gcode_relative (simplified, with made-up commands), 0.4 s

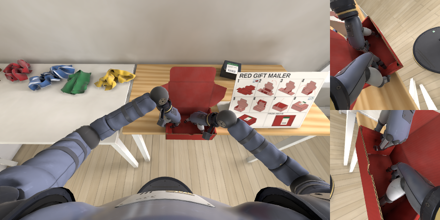R 435 -155 814, 1 0 -100, 68 73 0, 68, tips 17 -10 122, 15 103 125, 7 43 74, -10 40 66, -21 40 59. L 426 -14 851, 0 32 -95, 0 95 32, 9, tips 16 -32 124, 16 -68 125, 7 -43 70, -10 -40 62, -22 -39 56. Base. Head 0 55. Camera 120 0 1430, 58 0 -82, 0 -100 0

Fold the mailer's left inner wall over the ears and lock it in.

T1 G91 G1 X0.0 Y0.0 Z0.0 A0.0 B0.0 C0.0 S53.2
T2 G91 G1 X0.8 Y2.2 Z3.1 A0.0 B0.0 C0.0 S0.0
T2 M100 (thumb) 0.8 -4.6 -1.9
T2 M100 (index) 0.9 5.9 -2.0
T2 M100 (ring) 0.0 -0.9 -0.4
T2 M100 (little) 0.8 -1.0 -0.8
